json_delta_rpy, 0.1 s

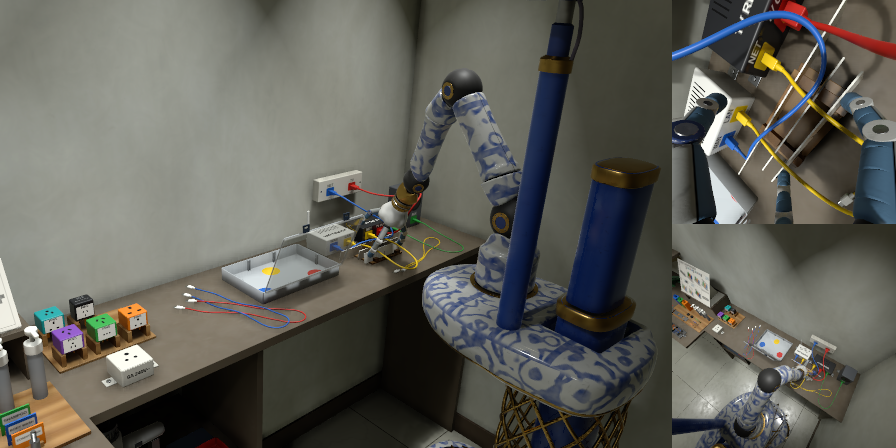R 548 -54 856, 48 4 -88, -87 -8 -48, 137, tips 0 -77 147, 67 38 147, -66 38 147. Base. Camera -652 1164 1556, 70 -61 -36, -64 -77 5

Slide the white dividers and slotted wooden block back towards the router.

{"arm": {"position": {"x": -3.2, "y": 0.1, "z": 3.9}, "grip": 0.93}}
